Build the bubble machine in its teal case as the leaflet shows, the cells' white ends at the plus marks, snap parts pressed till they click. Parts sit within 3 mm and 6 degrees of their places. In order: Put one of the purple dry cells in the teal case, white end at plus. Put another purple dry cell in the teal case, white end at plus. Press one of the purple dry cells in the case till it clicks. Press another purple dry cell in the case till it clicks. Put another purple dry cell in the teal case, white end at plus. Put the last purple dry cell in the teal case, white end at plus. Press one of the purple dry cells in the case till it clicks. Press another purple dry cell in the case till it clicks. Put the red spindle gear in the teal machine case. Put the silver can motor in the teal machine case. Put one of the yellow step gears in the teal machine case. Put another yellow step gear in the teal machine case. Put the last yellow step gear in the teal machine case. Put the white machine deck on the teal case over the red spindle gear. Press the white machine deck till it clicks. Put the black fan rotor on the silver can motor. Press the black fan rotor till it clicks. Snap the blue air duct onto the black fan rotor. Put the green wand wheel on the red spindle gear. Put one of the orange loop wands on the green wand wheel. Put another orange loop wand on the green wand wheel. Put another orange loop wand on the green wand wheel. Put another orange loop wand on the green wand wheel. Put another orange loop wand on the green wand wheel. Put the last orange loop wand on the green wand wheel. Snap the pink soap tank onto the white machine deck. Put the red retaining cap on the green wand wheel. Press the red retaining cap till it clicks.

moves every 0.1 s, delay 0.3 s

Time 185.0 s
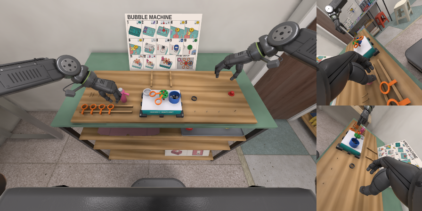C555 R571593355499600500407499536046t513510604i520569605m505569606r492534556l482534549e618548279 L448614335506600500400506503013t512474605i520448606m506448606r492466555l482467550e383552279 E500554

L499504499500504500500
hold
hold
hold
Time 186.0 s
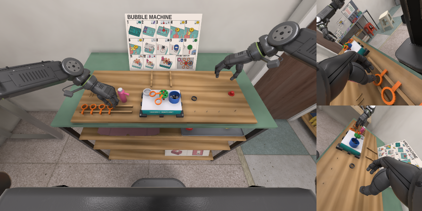C555 R571593355499600500407499536046t513510604i520569605m505569606r492534556l482534549e618548279 L445619335506600499402506519013t512474605i520448606m506448606r492466555l482467550e385554282 E500554

L500508499
hold
hold
hold
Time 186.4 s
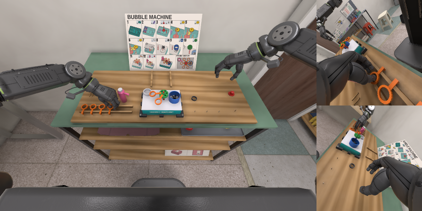C555 R571593355499600500407499536046t513510604i520569605m505569606r492534556l482534549e618548279 L445623334505600499402505520013t512474605i520448606m506448606r492466555l482467550e386555282 E500554

hold
L500500499t500493500i500506500m500506500
L500501499
Lt500493499i500506499m499507499
Lt500494499i500506499m499506499
Lt501494498i500503499m499504498
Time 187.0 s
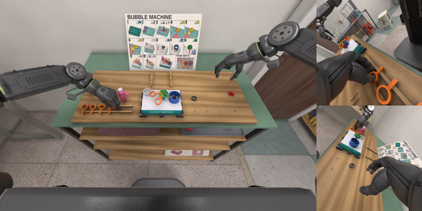C555 R571593355499600500407499536046t513510604i520569605m505569606r492534556l482534549e618548279 L445624334505600499402505520007t512471605i520451606m506451606r492466555l482467550e386556283 E500554

Lm500503498r500500498l500500498
Lt501493498i499503499m500504498
Lr500500497l500500498
Lt500494498l500500498
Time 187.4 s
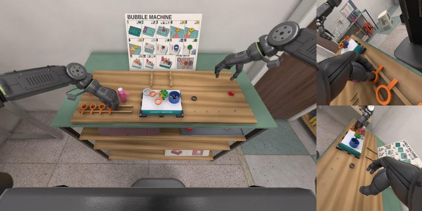C555 R571593355499600500407499536046t513510604i520569605m505569606r492534556l482534549e618548279 L445624334505600499402505520000t513467605i520455605m505454606r492466555l482467550e386556283 E500554

L500498499r500500498
L501490500
L504479501500498500500
L512465503500494500500r500499499l500499499
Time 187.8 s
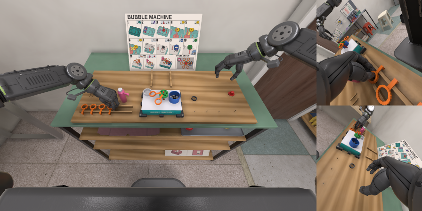C555 R571593355499600500407499536046t513510604i520569605m505569606r492534556l482534549e618548279 L445624334505600499402505520000t513466605i520455606m506454606r492467552l482467547e386556283 E500554

L521454505500490500500e502480502
L529447507500488499500e504475504
L536446510500486499500
L544453512500486500500
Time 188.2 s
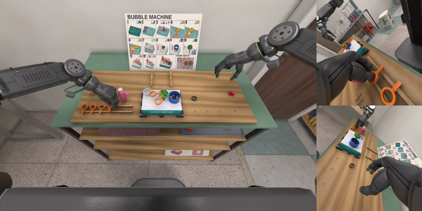C555 R571593355499600500407499536046t513510604i520569605m505569606r492534556l482534549e618548279 L448617335505600499402505517000t512467605i520455605m505455606r492466551l482467546e386552282 E500554

L551463514500486500500
L558476516500486500500t501493498e529481528
L562486517500486499500t501492498i499504499m500505498r499499499l500500499e535483531
L564495518501485499500t501491497i499504498e542482533
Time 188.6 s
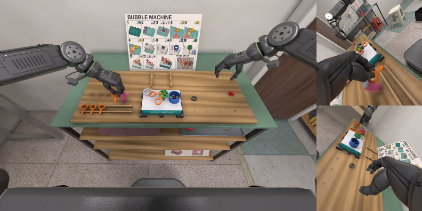C555 R571594355499600500407499536046t513510604i520569605m505569606r492534556l482534549e618548279 L460601339505600500400505501000t512467605i520455605m505455606r492466550l482466546e390544287 E500554

L565500518501485499500r500499498
L564504518501485499500l500499499
L561507517501486499500
L549510514501489499500e545491522
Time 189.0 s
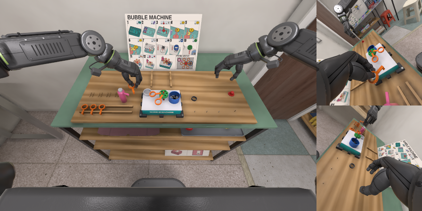C555 R571594355499600500407499536046t513510604i520569605m505569606r492534556l482534549e618548279 L480596346505600500401505485000t513466605i520455605m506455606r491465550l482466545e402538297 E500554

L535511509501492499500e535493515
L519508505501495499500e520497508
hold
L501502500t501493498
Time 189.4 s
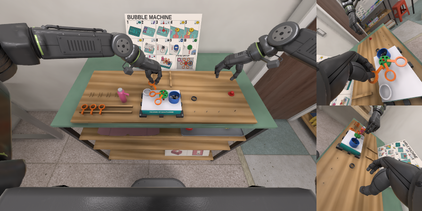C555 R571594355499600500407499536046t513510604i520569605m505569606r492534556l482534549e618548279 L498598351505600501405505471000t513466605i520455605m506455606r492464548l482465544e417534305 E500554

Lt501494498i499503499m499504498
Lr500500501l501501501
hold
Lt500494498
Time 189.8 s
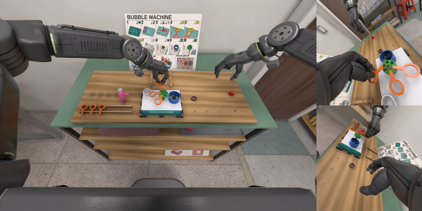C555 R571594355499600500407499536046t513510604i520569605m505569606r492534556l482534549e618548279 L502600353506600501406506467000t513466605i520455605m506455606r492464548l482465544e419534306 E500554

hold
hold
hold
hold
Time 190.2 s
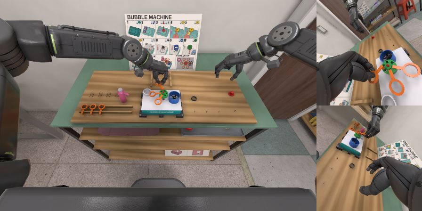C555 R571594355499600500407499536046t513510604i520569605m505569606r492534556l482534549e618548279 L502600353506600501406506468000t513467605i520455605m505455606r492465549l482466545e419534306 E500554

L498500498503501497500
L497501498505503495500
L497501497505504493500
L497501497505504493500
L497503498503503495500
